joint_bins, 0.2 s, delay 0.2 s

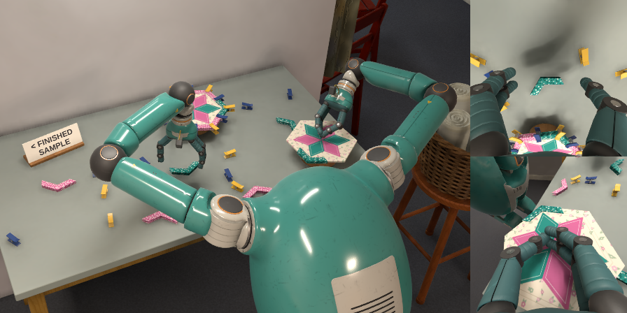R joints 105 97 -79 97 155 -89 -2, 412 -266 900, -42 71 -57, 90 42 -13, 0, tips 0 -6 145, 12 2 146, -12 2 146. L joints 119 72 -69 110 -76 98 125, 480 187 890, -3 3 -100, 52 85 1, 102, tips 0 60 145, 12 -59 146, -12 -59 146. Torso joints 325. Base. Camera -827 734 2182, 65 -36 -67, -45 -89 5

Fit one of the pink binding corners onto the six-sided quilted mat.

128 128 128 128 128 128 128 0 128 128 128 128 128 128 128 128 128 121 143 126 108 124 126 101 206 128 128 128 128 128 128 128 128 128 128 128 128 128
